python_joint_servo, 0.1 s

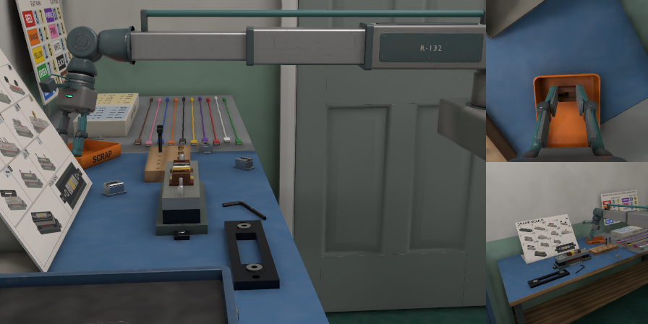R joints 6 90 230 230 18 -82 113, 1003 -23 887, 17 29 -94, 86 -50 0, 30. Torso joints 609. Base. Camera 743 1370 1217, -8 -96 -25, -100 8 0
arm.servo_j([0.098, 1.574, 0.230, 0.230, 0.317, -1.434, 1.978])
arm.gripper.move(0.030)
torso.move(0.609)
base.move(0.000, 0.000, 0.000)

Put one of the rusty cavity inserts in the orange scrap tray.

arm.servo_j([0.097, 1.570, 0.230, 0.230, 0.317, -1.431, 1.977])
arm.gripper.move(0.001)
